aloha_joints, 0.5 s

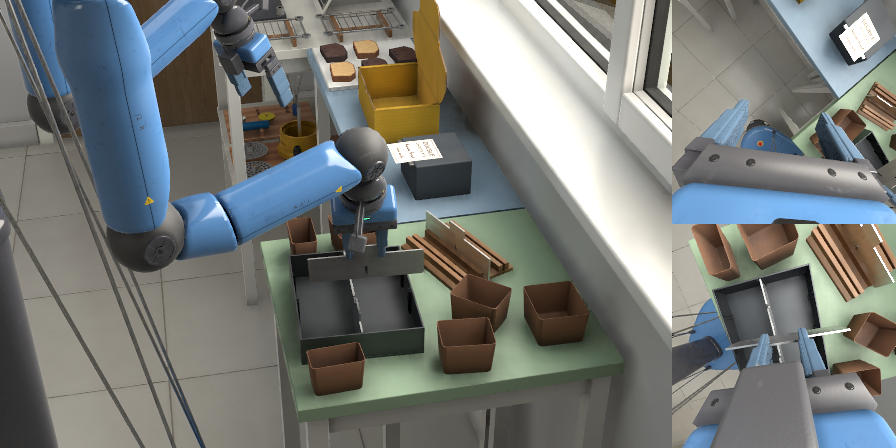R joints -6 -5 104 17 -88 -62, 442 -113 911, 17 32 -93, 93 -37 4, 39. L joints 12 -7 125 0 -97 -166, 439 291 1006, 34 7 -94, 42 -90 8, 94. Torso joints 803. Base. Camera -137 -1320 1816, 34 77 -54, 91 -42 -3
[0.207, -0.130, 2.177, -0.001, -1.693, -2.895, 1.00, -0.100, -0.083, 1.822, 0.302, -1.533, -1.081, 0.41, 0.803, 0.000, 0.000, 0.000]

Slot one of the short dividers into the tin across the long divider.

[0.207, -0.131, 2.178, -0.002, -1.693, -2.894, 1.00, -0.076, -0.138, 1.837, 0.317, -1.523, -1.169, 0.31, 0.803, 0.000, 0.000, 0.000]
